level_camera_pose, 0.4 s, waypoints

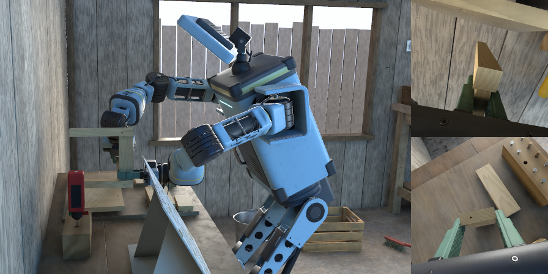R -298 483 1823, 5 81 59, 100 0 -8, 49. L -267 472 1601, -99 -1 -14, 14 0 -99, 15. Base. Camera 1405, 0 21 98, 100 -2 0
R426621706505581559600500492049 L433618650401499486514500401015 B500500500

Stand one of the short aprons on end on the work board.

R426621706505581559600500492038 L433618650401498486514500401000
